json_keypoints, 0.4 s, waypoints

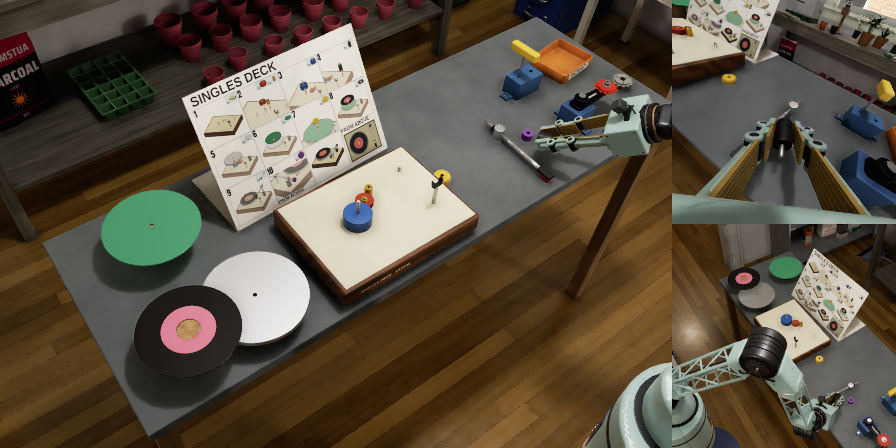R 693 -356 75, 75 32 -57, 47 -87 13, 32. Camera 0 806 1207, 52 -38 -76, -58 -81 1
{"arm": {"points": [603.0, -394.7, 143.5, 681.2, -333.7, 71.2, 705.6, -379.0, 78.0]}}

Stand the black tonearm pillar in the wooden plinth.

{"arm": {"points": [642.0, -303.6, 191.0, 702.7, -270.1, 90.3, 731.5, -302.0, 107.8]}}
